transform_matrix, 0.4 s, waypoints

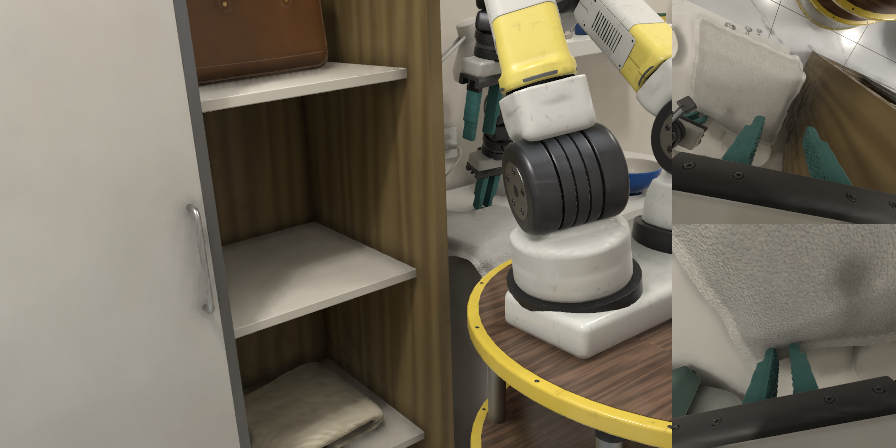R 725 -303 818, 34 -4 -94, 13 99 0, 16. L 512 -101 1059, 20 3 -98, -17 99 0, 50. Camera -486 808 1340, 82 -47 -32, -52 -85 -8
right matrix: -0.931 0.130 0.342 0.725 0.123 0.992 -0.041 -0.303 -0.345 0.004 -0.939 0.818; gripper: 0.016
left matrix: -0.965 -0.172 0.197 0.512 -0.169 0.985 0.031 -0.101 -0.200 -0.003 -0.980 1.059; gripper: 0.050

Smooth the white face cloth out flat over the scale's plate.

right matrix: -0.932 0.130 0.339 0.733 0.123 0.992 -0.040 -0.306 -0.342 0.004 -0.940 0.816
